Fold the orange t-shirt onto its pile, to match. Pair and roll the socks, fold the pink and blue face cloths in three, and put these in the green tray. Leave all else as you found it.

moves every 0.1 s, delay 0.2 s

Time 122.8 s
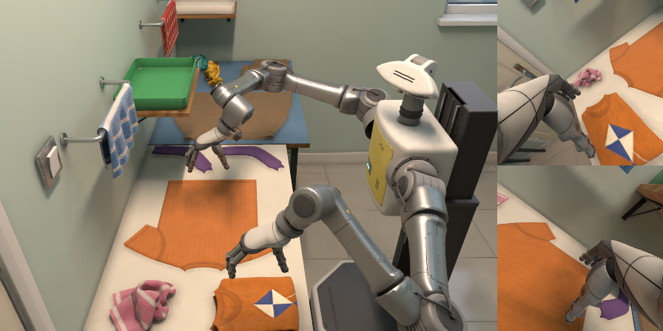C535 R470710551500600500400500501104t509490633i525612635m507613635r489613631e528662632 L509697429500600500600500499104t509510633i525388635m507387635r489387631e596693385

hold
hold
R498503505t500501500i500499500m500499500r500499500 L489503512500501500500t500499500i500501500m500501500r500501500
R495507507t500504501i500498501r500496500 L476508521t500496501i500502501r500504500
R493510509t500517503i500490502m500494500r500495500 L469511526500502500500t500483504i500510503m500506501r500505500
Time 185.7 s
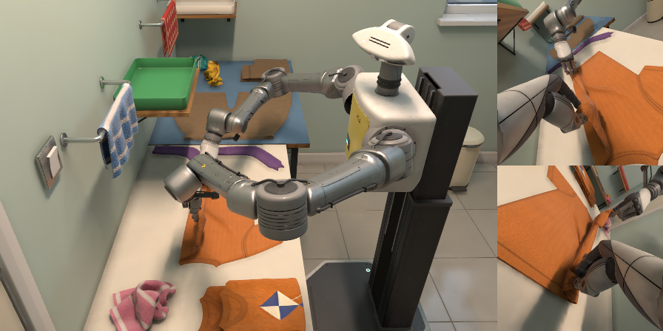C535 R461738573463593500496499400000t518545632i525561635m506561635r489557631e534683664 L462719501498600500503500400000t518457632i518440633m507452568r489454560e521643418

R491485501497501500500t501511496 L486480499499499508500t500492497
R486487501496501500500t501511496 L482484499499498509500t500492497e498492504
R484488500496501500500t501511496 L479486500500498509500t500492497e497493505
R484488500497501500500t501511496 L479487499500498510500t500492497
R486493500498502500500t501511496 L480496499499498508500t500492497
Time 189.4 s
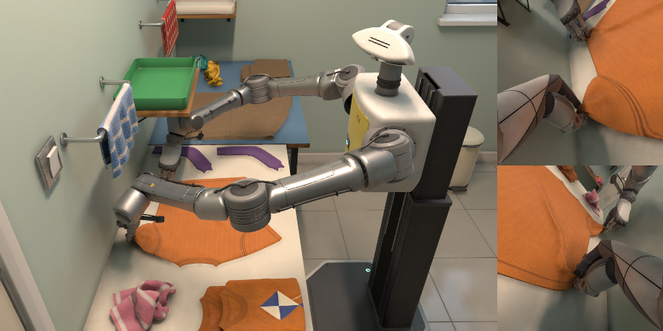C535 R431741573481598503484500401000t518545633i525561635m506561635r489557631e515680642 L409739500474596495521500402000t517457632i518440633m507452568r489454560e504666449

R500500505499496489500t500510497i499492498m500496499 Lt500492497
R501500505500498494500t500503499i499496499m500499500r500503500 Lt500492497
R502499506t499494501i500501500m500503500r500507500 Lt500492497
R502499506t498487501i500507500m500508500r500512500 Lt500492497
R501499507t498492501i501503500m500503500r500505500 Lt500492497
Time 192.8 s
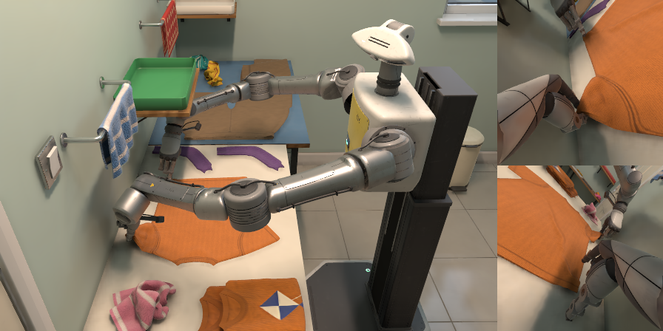C535 R431736580483598494492493401072t509491633i517611635m506547587r488543577e517678646 L409739500474596495521500402000t518457632i518440633m507452568r489454560e504666449

Rt500504501i500496501 Lt500492497
R500500498500499500500t500509502i500491502m500500497r500500498 Lt500492497
R499500497t501503500i500497500m500500499r500501500 Lt500492497
R498500497t501503500i500496500m500500501r500500501 Lt500492497
R498500497500499500500i500498499m500500501r500500501 Lt500492497
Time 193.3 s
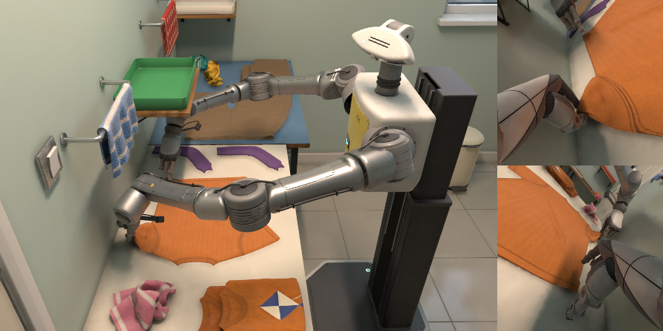C535 R431736580483598494493493401066t509495634i516607636m507547580r489543571e517678645 L409739500474596495521500402000t518457632i518440633m507452568r489454560e504666449

R499501497500499499500t501503500i500496500 Lt500492497
R499501498t501506500i500496500 Lt500492497
R499500498t502509500i500494500 Lt500492497
R499500497t502509500 Lt500492497
R499500497501499499500t502508500i500495500 Lt500492497
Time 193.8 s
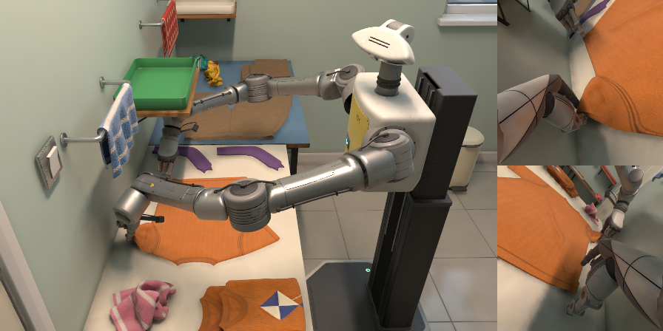C535 R430737578484599494494493400057t510501634i516600636m506547580r489544572e515679642 L409739500474596495521500402000t518457632i518440633m507452568r489454560e504666449

R499501498501499498500t501508500i499495500 Lt500492497
R498501498501499498500t501503500i500494500 Lt500492497
R498501498501499497500t501504500i500492500 Lt500492497
R498500497501499497500t500503500i500491500 Lt500492497
R498500497501500497500t501507500i500490500 Lt500492497
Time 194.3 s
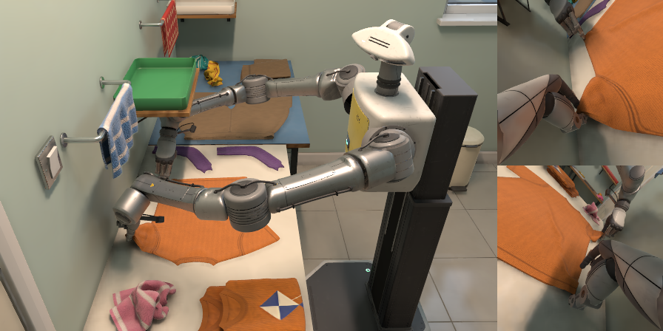C535 R428738577487599495495494400040t512513634i516592635m506547580r489544572e513679639 L409739500474596495521500402000t518457632i518440633m507452568r489454560e504666449

R499501497501500497500t501508500i500495500 Lt500492497
R499501498501499497500t501507500i500495500 Lt500492497
R499501498502499498500t501507500i500495500 Lt500492497
R499501497502500498500t500502500i500495500 Lt500492497
R500502499502500497500t501503500i500494500 Lt500492497
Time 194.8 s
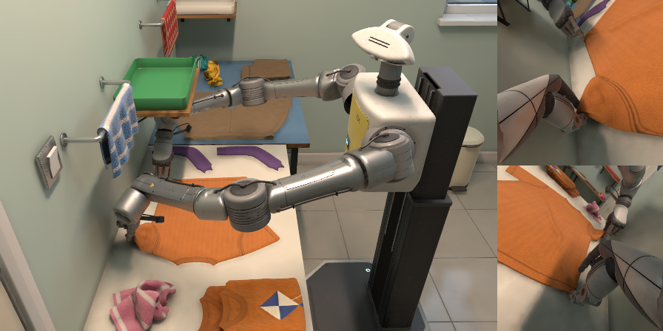C535 R427739576493600496496496400026t514521634i516581636m507547580r489544572e510678632 L409739500474596495521500402000t518457632i518440633m507452568r489454560e504666449

R500502499502500496500t501504500 Lt500492497
R500502499503500496500t500504499i500496499 Lt500492497
Rt500501500i500498500 Lt500492497
Rt500501500i500499500 Lt500492497
Rt500506499i500493499m500500499r500500499 Lt500492497
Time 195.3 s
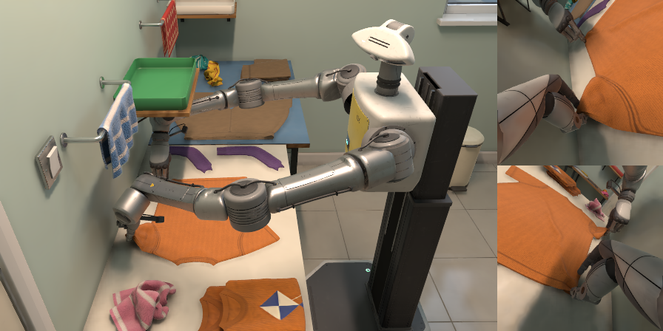C535 R426741575499600500496500400017t515527634i517573635m507547580r489544572e507677626 L409739500474596495521500402000t518457632i518440633m507452568r489454560e504666449

Rt500501500i499500500m500500501r500499500 Lt500492497
Rm500500501r500499500 Lt500492497
Rm500500501r500500501 Lt500492497
R502500500i500501500r500501500 Lt500492497
R502503500 Lt500492497
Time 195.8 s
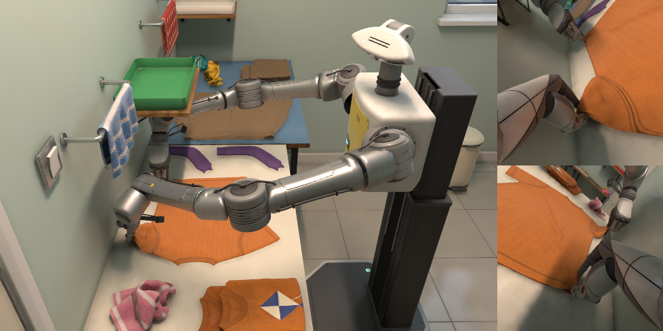C535 R426741575499600500496500400014t515529634i516572635m507547580r489543571e507677625 L409739500474596495521500402000t518457632i518440633m507452568r489454560e504666449

R502505500 Lt500492497
R503506500 Lt500492497
R503505500 Lt500492497
Lt500492497
Lt500492497
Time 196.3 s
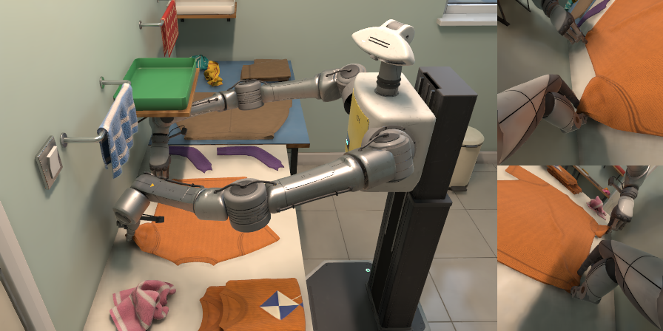C535 R426743575499600500496500400015t515528634i516572635m507547581r489544571e507678624 L409739500474596495521500402000t518457632i518440633m507452568r489454560e504666449

Lt500492497
R502503501 Lt500492497
Rt500501500i500502500 Lt500492497
Ri500502501 Lt500492497
R502502500 Lt500492497
Lt500492497
Lt500492497
R503503501t500501500i500499500 Lt500492497
R503503502t501507499i501493499m500500499r500500499 Lt500492497
R503502503t501512497i501488497m500500496r500500497 Lt500492497
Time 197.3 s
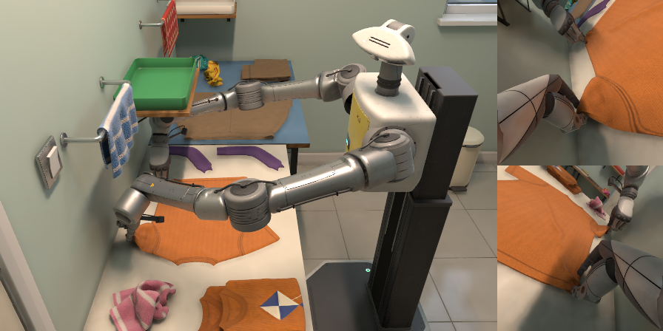C535 R426743575499600500496500400014t515529634i517572636m507547580r489544571e507678624 L409739500474596495521500402000t518457632i518440633m507452568r489454560e504666449

R502502504t501514496i502485496 Lt500492497
R502502503t500510497m500500496r500500497 Lt500492497
R502501503t500506498m500500497r500500497 Lt500492497
R502502503t499505499i500496499m500500497r500500497 Lt500492497
R502502503t500505499i501495499m500500497r500500497 Lt500492497
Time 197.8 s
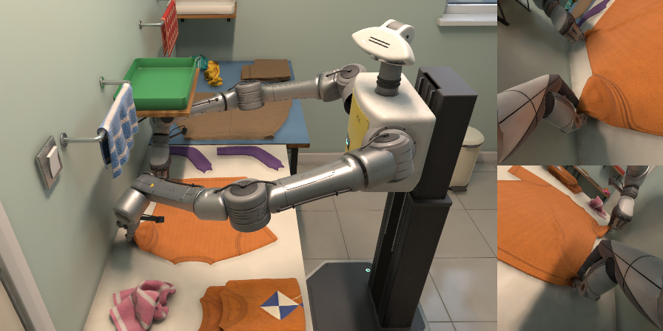C535 R426744576499600500496500400000t517541631i518560633m507547576r489544568e507678625 L409739500474596495521500402000t518457632i518440633m507452568r489454560e504666449

R502502503t500505499m500500497r500501497 Lt500492497
R502503504t500506499i501494499m500500497r500501497 Lt500492497
R502503505t500506499i501493498m500500497r500501497 Lt500492497
R503504505t500506499m500500497r500501497 Lt500492497
Rt500507498i501492497m500501498 Lt500492497
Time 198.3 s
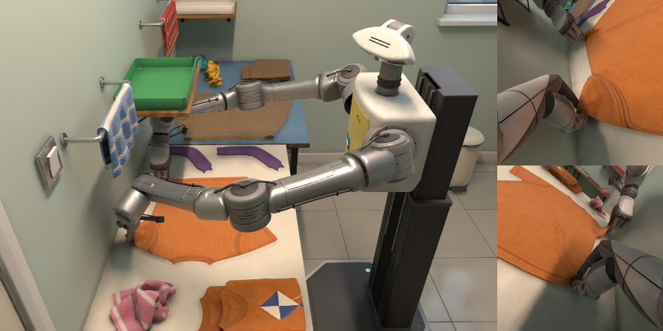C535 R426743577499600500496500400000t517542632i518560633m507547571r489545563e507678625 L409739500474596495521500402000t518457632i518440633m507452568r489454560e504666449

R502504503t500507497i501491497m500501498r500501499 Lt500492497
Rt500507497m500501499 Lt500492497
R502503502t500507497 Lt500492497
Rt500507498 Lt500492497
Rt500508498 Lt500492497
Rt500508498 Lt500492497
Rt500508497 Lt500492497
Rt500508497 Lt500492497
Rt500508497 Lt500492497
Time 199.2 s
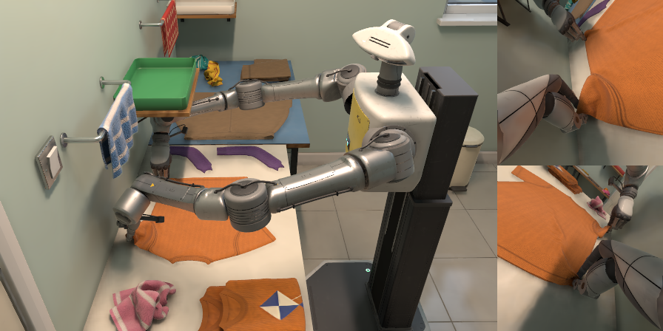C535 R426743578499600500496500400000t517543632i518560634m507548568r489546560e507678626 L409739500474596495521500402000t518457632i518440633m507452568r489454560e504666449

Rt500508497 Lt500492497
R502501502500500502500t500508497 L503496501499501503500t500492497
R502496502499500505500t500508497 L506491503498502509500t500492497e505488484
R503493503499501507500t500508497 L510486504497503512500t500492497
R505491502499501508500t500508498 L512484504498502511500t500492497
R506492501499500509500t500508498 L511484503499501508500t500492497
R505492500498500509500t500508497 L510485502499501507500t500492497
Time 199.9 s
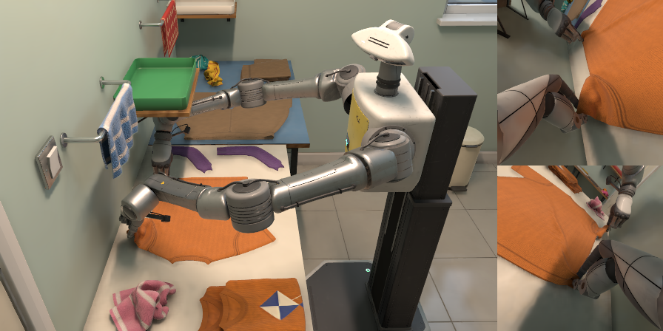C535 R426742579492600499496499400000t517543632i518560634m507548568r489546560e510679631 L410736501463592493518499402000t518457632i518440633m507452568r489454560e505661443

R505493501499500508500t500508497i501490497 L512485502499502506500t500492497
R506493501499500508500t500508497i502490497 L514484502499502505500t500492497
R508493500499500508500t500509497 L516484502500502504500t500492497
R508492500499500507500t501509497 L517484502500502503500t500492497
R508493501499500507500t500510497i501490496 L517484502500501503500t500492497
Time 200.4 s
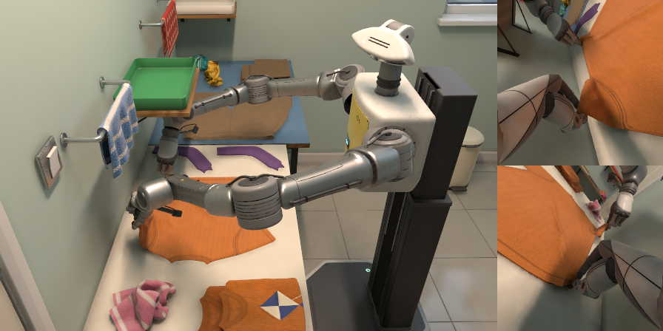C535 R428738579477597498496497400000t517542633i518559634m507548568r489546560e516680642 L416728502452587492516500401000t518457632i518440633m507452568r489454560e509652434

R508493500499500507500t500510497 L517484503500501503500t500492497
R509494501500501507500t500510497e509499513 L517486502499502503500t500492497
R510495501500501507500t501510497 L519489501499502502500t500492497
R511495500500500507500t501510496 L521491501500502502500t500492497
R511496500500500507500t501510496 L522491501500502502500t500492497
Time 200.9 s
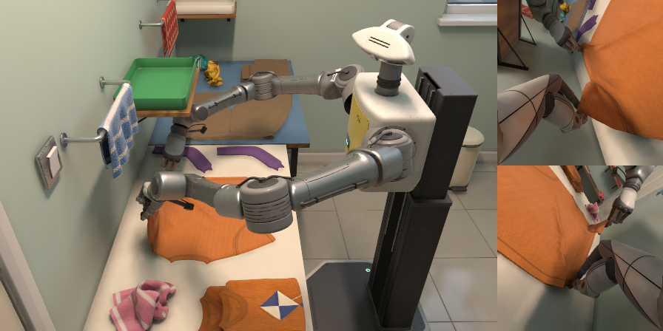C535 R432735579465594497496496400000t517542633i518559634m507548568r489546560e521680651 L424719503447584493513499401000t518457632i518440633m507452568r489454560e514647427

R511496500500500507500t501510496 L521491501500502502500t500492497
R510496501500500508500t501510497 L521492502500502502500t500492497
R511498500500500507500t501510497 L521495501500501503500t500492497
R511500500500500507500t501510497 L521499501500501503500t500492498
R511501500501500506500t501510496 L521503500500502503500t500492498
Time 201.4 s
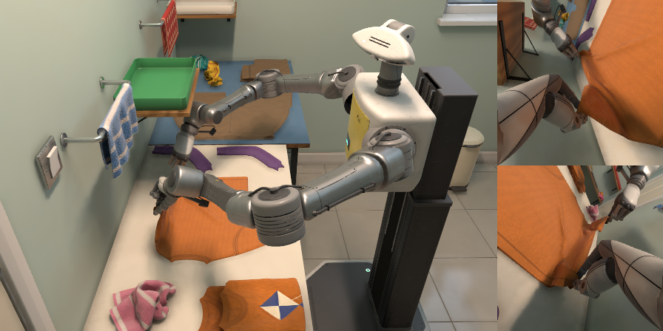C535 R436733579452588498496495400000t517542633i518559634m507548568r489546560e528681658 L434715504443582494510500400000t518457632i518440633m507452568r489454560e519648419

R511502499501500506500t501510496 L521505501500502503500t500492497
R511502500501501506500t501510496 L521505501500502503500t500492497i501509497
R511502500501501507500t501510497 L521505501500502503500t500492497
R511503500501500507500t501510497 L521506501500502503500t500492497
R509504500501500506500t501510497 L519511500500501502500t500492497
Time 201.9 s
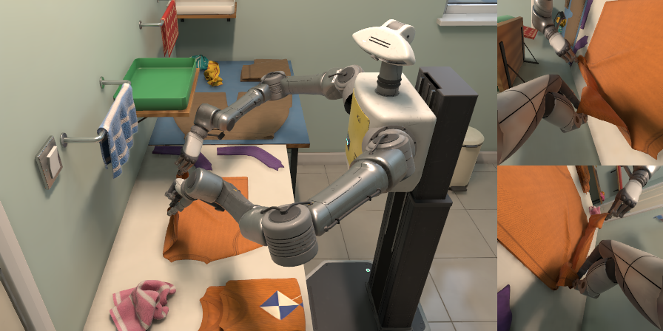C535 R441733579443582500496497400000t517542633i518559634m507548568r489546560e534685662 L445717504439579496507500400000t518457632i518440634m507452568r489454560e525655412

R508504499501500505500t501510496 L517514500500501502500t500492497
R508505499501500504500t501510496 L517515500500501502500t500491497
R508505500501500505500t501510496 L517514500500501503500t500491497e507516496
R508505500501500505500t501510497e508510501 L517513500500500503500t500491497e507517495
R507506500501500505500t501510497e507510500 L516515500499501503500t500491497e508520497
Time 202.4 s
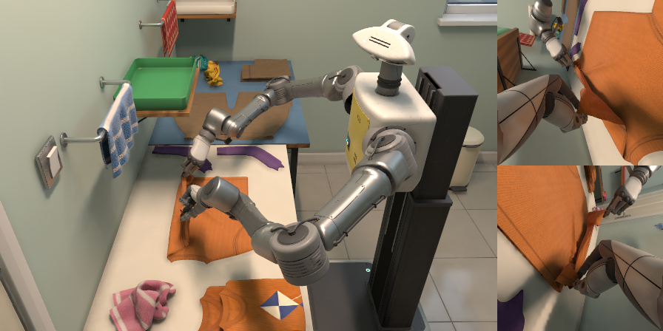C535 R445736579435576501496498400000t517542633i518559634m507548568r489546560e539692664 L454723504435576497505500400000t517457633i518440634m507452568r489454560e530664408

R506506500501500504500t501510497 L514518500500501503500t500491497
R505506500500500504500t501510496 L512520500500501503500t500491497
R505506500500500504500t501510496 L512520500500501503500t500491497
R505507500501500504500t501510496 L513520500500501503500t500491497
R505507500501500504500t501510497 L513520500500501503500t500491497
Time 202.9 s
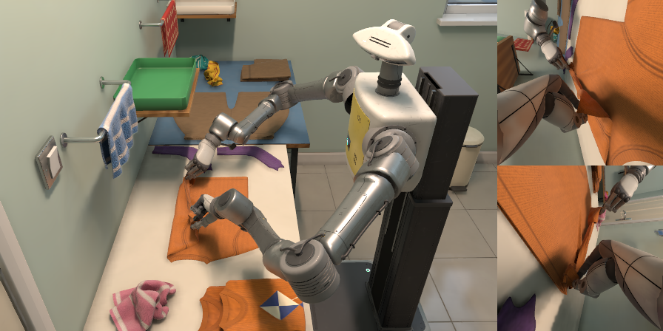C535 R448739579429571502496499400000t517543633i518559634m507548568r489546560e544697665 L461732504431573497504500400000t517457633i518440634m507452568r489454560e535675406

R504505500501500504500t501510497 L510515500500500503500t500491497
R503502500t501510497 L505507500t500491497
Rt501510496 Lt500491497
Rt501510496 Lt500491497
Rt501510496i502489496 Lt500491497
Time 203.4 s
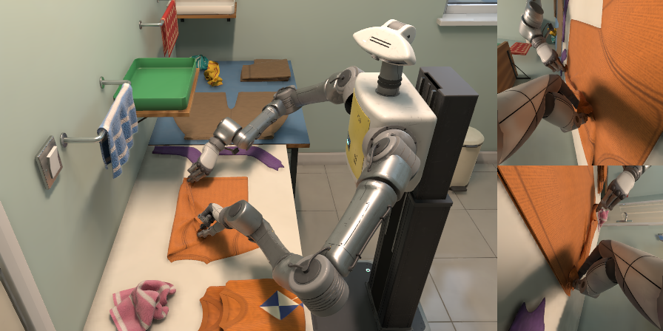C535 R449741579426567503496500400000t517543633i518559634m507548568r489546560e548703664 L465739504428570498503500400000t518456633i518440634m507452568r489454560e541686405

Rt501510497 Lt500491497
Rt501510497 Lt500491497
R500500500t501510496 Lt500491497
Rt501510496 Lt500491497
Rt501510496 Lt500491497
Rt501510496 Lt500491497
Rt501510496 Lt500491497
Rt501510497 L501500500t500491497
Rt500506498i501494498m500500502r500499502 L501501500t500496498i501506498m500500502r500501502
Rt500499500i500501500m500500505r500498506 L502502500t499503500i500499500m500500505r500501506
R502499500t498491501i498509501m500497509r500498507 L503502500t498511501i499492501m500503509r500500508
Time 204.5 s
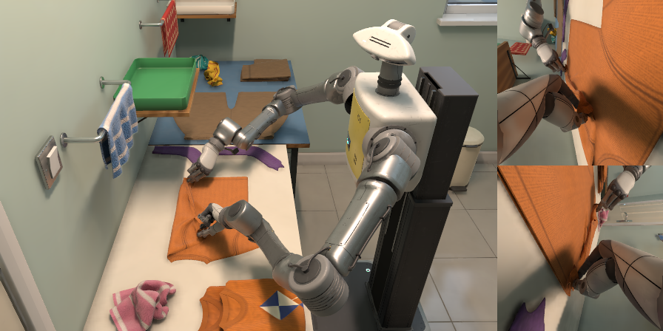C535 R449741579426567503496500400000t517542633i518559634m507548568r489546560e547703664 L465740504428570498503500400000t518456633i518440634m507452568r489454560e541686405

R504499500t498489501i498511501m500499509r500499506 L505501500t498512502i498490502m499501509r500500507
R508499500i498510501r500499506 L510500501i498491501r500501505
R513499500500500499500i499504500m500500502 L515499500i499496500m500500502r500502504
R515498500500500496500t500499500m499500502 L518499500500500497500t500501500i500499500m500500502
R515498500499500492500i500499500 L518500500500501494500r500501501
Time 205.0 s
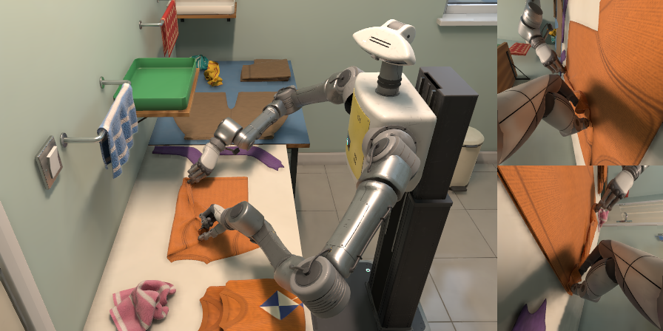C535 R450742579426567503496500400010t516532634i516569635m507547578r489544569e548703664 L467741504428570498503500400010t515468634i516431635m507453578r489455569e542687405

R514498500499500490500 L517500500500501491500
R513498500500500488500t500504500i500498500r500500499 L517498499500500489500
R514496500500500487500t501509498i501493498m500500497r500501497 L517496500500500487500
R515493500499500486500t501510498i502491498r500500497 L516494500500500487500t500501500
R515489501499500486500t500505499i501495499r500500499 L515490500500499487500
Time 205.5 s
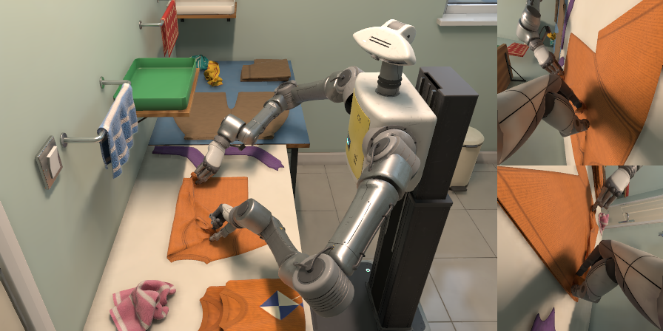C535 R458741579436577503496500400010t515532634i516569635m506547580r489543571e548698668 L476741504437578499502500400011t515469634i516429636m507453580r489457571e542682402

R515485500500500486500t499496501i499504501m500500501r500500501 L514486500500498487500t500502500i500499500
R516483501500500486500t498490502i498509502m500500503r500500502 L513484500501498487500t500501500
R517482501499500486500t499493501i499506501r500500502 L512484500501497487500t500501500
R520483501499500486500t499494501i499505501 L512484500501496487500
R523485501500500486500t500498500i500502500 L513485501501496486500t500501500i500499500
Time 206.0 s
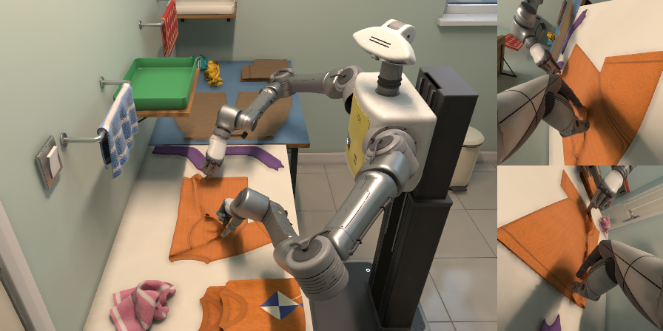C535 R466737579456590502496500400005t516535634i517567635m507547579r489544570e543685671 L484736504457590498505500400013t515470634i517429636m507453580r489457571e538667402

R525486501500500486500t500497500i500503500 L513486500501496486500
R523487502499500486500 L513488500501496487500e494474503
R515492501499500491500 L509492500501497491500e496483503
R505497500500500496500
R501500500
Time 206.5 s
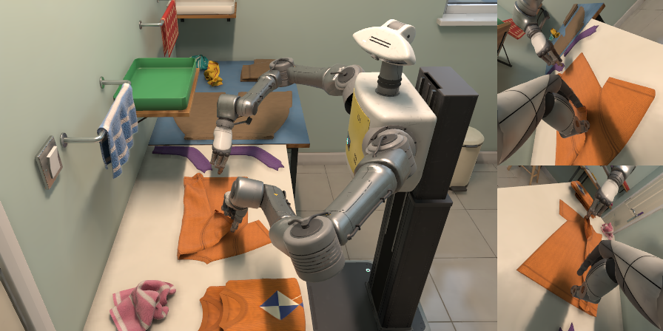C535 R479729580480598501496500400014t515529634i517572635m507547580r489543571e542674673 L492730504479598497512500401015t515471634i517428636m507453580r489457571e535654403

hold
R501499500
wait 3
L500499501t500498500i499502500
L500499503t500497499i500503499
L500499503t501492498i501508498m500500498r500500498
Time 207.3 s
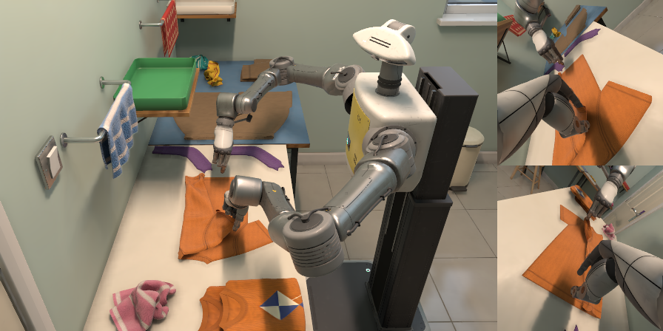C535 R480729580483599501496500400014t515529634i517572635m507547580r489543571e541674673 L492729504483598498513500401015t515471634i517428636m507453580r489457571e535652403

L501500503t500497500i500503500m500499500r499500500
L501500503t500498501i500502501r500500501
L501499503t500499501i500501501m500500501r500500501
L501499503t500497500i500505500
L501499503t501495500i500506500
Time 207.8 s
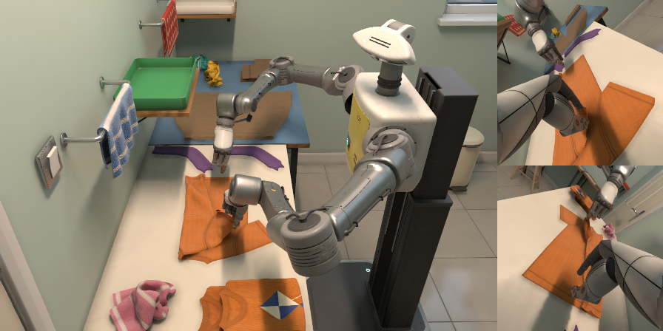C535 R480729580483599501496500400014t515529634i517572635m507547580r489543571e541674673 L492729505483599498513500401008t516466634i517432635m507453580r489457571e534653404

L501500503i501505500
L500499503t501496500i501506500
Lt501496500i501506500
Lt500496500i500506500
Lt501496500i501506499
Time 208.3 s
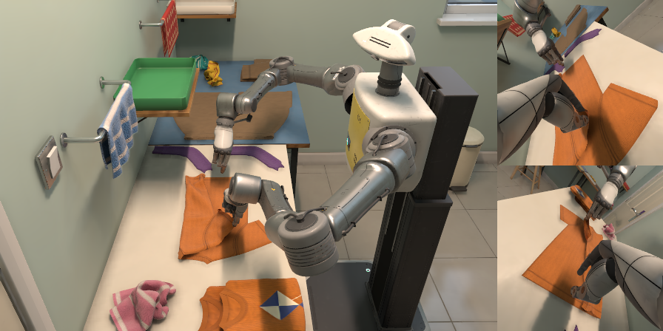C535 R480729580483599501496500400014t515529634i517572635m507547580r489543571e541674673 L492729507483598498513500401000t517461634i518439636m507453580r489457572e533654405

Lt501496500i501507498
Lt501494500
Lt501495499i500502499
Lt501492497i501508497m500500499r500500499
Lt501487495i502514495m500500497r500500497
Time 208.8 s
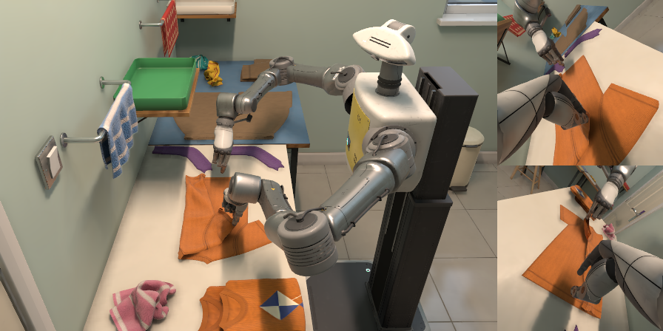C535 R480729580483599501496500400014t515529634i517572635m507547580r489543571e541674673 L492729507483598498513500401000t517459635i518443636m507453580r489457572e533654405

Lt502483494i503519493m500500496r500500497
Lt502483494r500500497
L501499500t502482494m500500497r500500497
L497491499500500502500t502482494m500500497r500500497
L491481498500499504500t502482494m500500497r500500497
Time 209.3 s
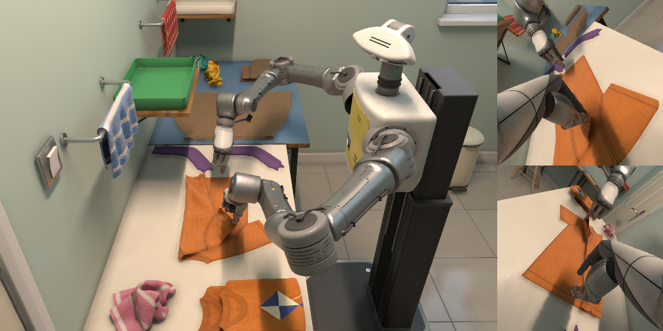C535 R480729580483599501496500400014t515529634i517572635m507547580r489543571e541674673 L492729507483598498513500401000t517458635i520445636m507453576r489457568e533654405

L488476498499499505500t502482494m500500497r500499497
L488476498499500505500t502482494i500517493m500500497r500499497
L487477498499500504500t502482494m500500497r500499497
L485479498500500503500t502482494m500500497
L484480498500500503500t502482494m500499497r500499498
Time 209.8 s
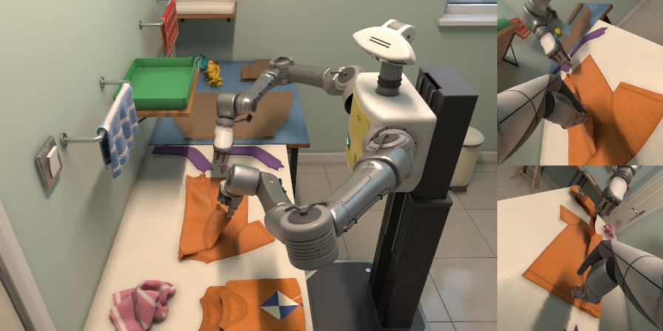C535 R480729580483599501496500400014t515529634i517572635m507547580r489543571e542674673 L487720506477597497513500401000t517457635i521445636m507453572r489456563e533649404

L484480499499500503500t502481494
L483480499499500504500t502481494m500499499r500498499
L483481499500500504500t502481494
L482483498500500503500t502481493i498517492
L480486498t502481493
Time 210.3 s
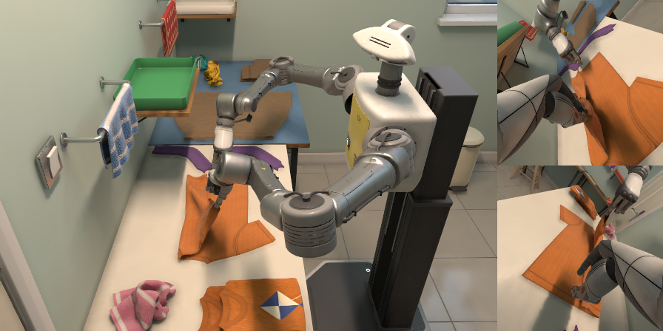C535 R480729580483599501496500400014t515529634i517572635m507547580r489543571e541674673 L478710505471596496513500401000t517457635i523446636m507452568r489454561e533642406

L478487499499500502500t502482493i499518492e492489509
L477488499t502482493
L478488499500500502500t502482494
L478487499500500502500t502481494
L476490498t502481494
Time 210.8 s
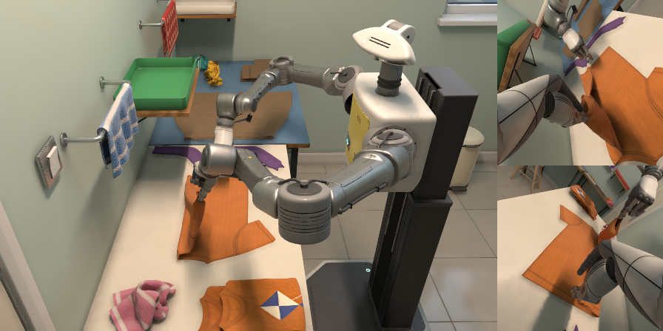C535 R480729580483599501496500400014t515529634i517572635m507547580r489543571e541674673 L466703505468595495513500401000t517457635i518446635m507452568r489453560e530636409

L473494498t502481493
L472497498t502481493
L472498498t502481493
L473504498t502481493
L474512498t502481493e486509514
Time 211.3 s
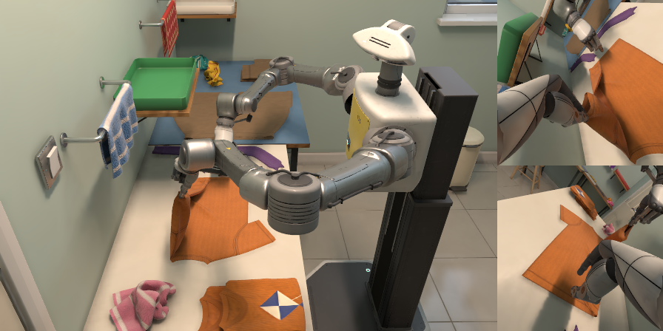C535 R480729580483599501496500400014t515529634i517572635m507547580r489543571e542674673 L452699504467594495513500401000t517457636i518446635m507452568r489453560e525635414

L475517498t502481493e485512515
L475517499t502481493e485512516
L477517499t502481493e486515515
L479517499t502481493e488516514
L481518499t502481493
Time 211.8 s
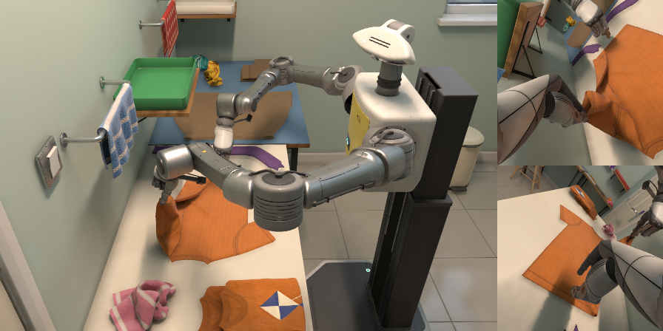C535 R480729580483599501496500400014t515529634i517572635m507547580r489543571e542674673 L438705503467594495513500401000t517457635i518446635m507452568r489453560e518640421

L483516499t502481493
L496508499500500502500t502481493
L513499500500499503500t502481493
L522493500499500503500t502481493
L524492500500500503500t502481493
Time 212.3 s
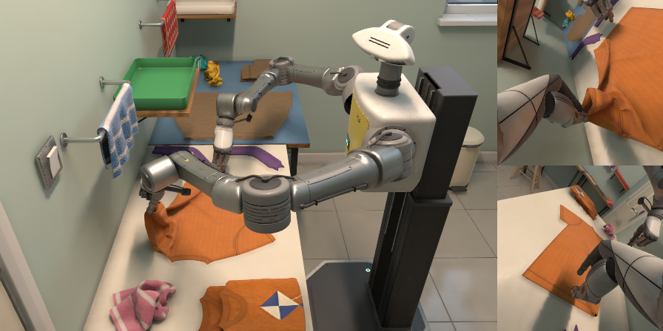C535 R480729580483599501496500400014t515529634i517572635m507547580r489543571e542674673 L429714503466594496513500401000t517457635i518446635m507452568r489453560e514647427

L524497499500500503500t502481493
L526500500500501503500t502481493e510495488
L528501501499502503500t502481493e510498488
L529501501499501503500t502481493e510503488
L529506500500501503500t502481493
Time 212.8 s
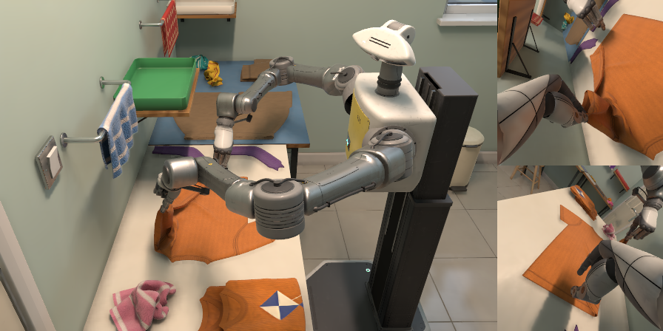C535 R480729580483599501496500400014t515529634i517572635m507547580r489543571e542674673 L440712503461592495513500401000t517457635i518446635m507452568r489453560e520643419

L528511501500502504500t502481494
L528513500500502504500t502481494
L528514501500501503500t502481493
L526516501500501503500t502481493
L523519501t502481493
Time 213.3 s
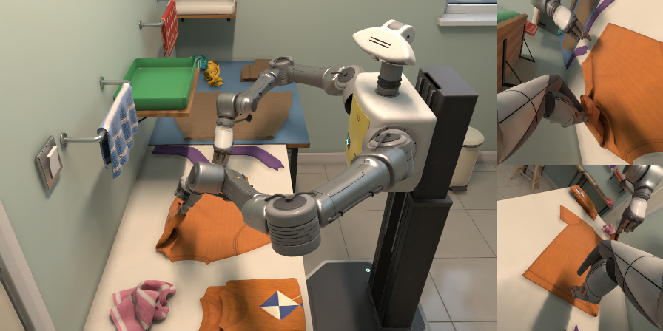C535 R480729580483599501496500400014t515529634i517572635m507547580r489543571e542674673 L454716503455589495511500401000t517457636i518446635m507452568r489453560e527648411

L522520501500501502500t502481493
L522521500500502502500t502481493
L520524500500502503500t502481493
L518526500500501503500t502481493
L517528500499501502500t502481493
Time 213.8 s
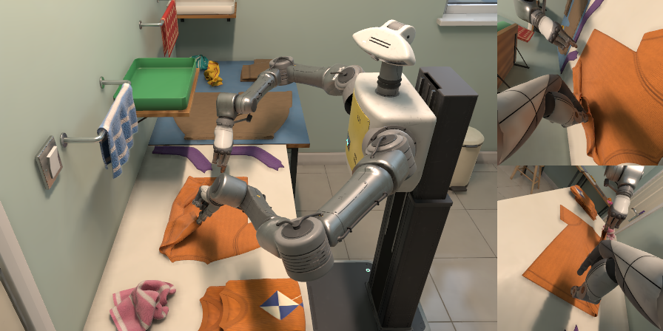C535 R480729580483599501496500400014t515529634i517572635m507547580r489543571e542674673 L466725504451587496509500400000t517457635i518446635m507452568r489453560e532660406

L516527500500501502500t502481493
L511517500t502481493
L505507500500501501500t502481493
Lt502481493
Lt502481493
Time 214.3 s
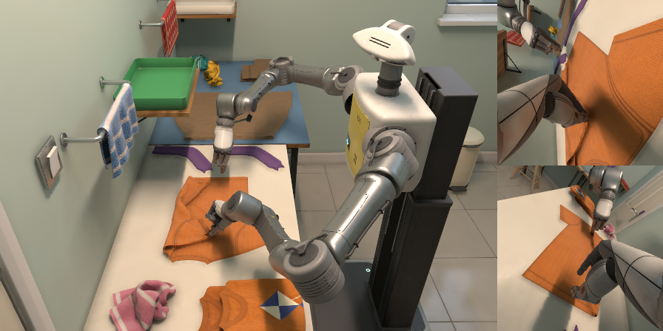C535 R480729580483599501496500400014t515529634i517572635m507547580r489543571e541674673 L474738504447585496507500400000t517457635i518446635m507452568r489453560e537674404

Lt502481493
Lt502481493
Lt502481493
Lt502481493
Lt502481493
Lt502481493
Lt502481493
L502499499500500499500t502481493
L506501498500500496500t502481493
L509503497501500493500t502481493i503517493
L507502498t501488495i502509496m500501503r500501503
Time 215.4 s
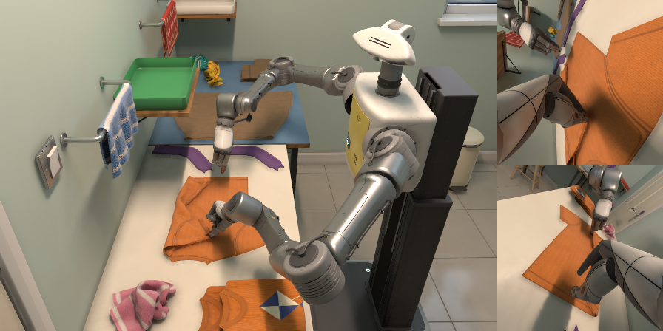C535 R480729580483599501496500400014t515529634i517572635m507547580r489543571e541674673 L474739504447585497506500400000t517457635i518446635m507452568r489453560e537674404

L504500499500500498500t500499498i500497499m500502508r500501505
Lt499506499i498489500m500500509r500504508
Lt499507499i498489500m500500507r500503508
Lt499507500i498491501m500500502r500501505
Lt499503500i499497500m500500502r500500503
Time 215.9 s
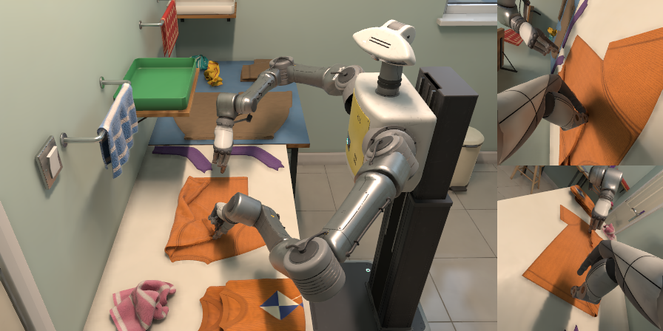C535 R480729580483599501496500400014t515529634i517572635m507547580r489543571e541674673 L477740503453588497506500400000t517459634i518442635m507453575r489455565e537671403

Lm500500502
Lt500502500i500498500r500500501
L500500502t499503500i499496500
L500499503500500499500i500497500m500500501
L499498504500500494500t499505500i499495500
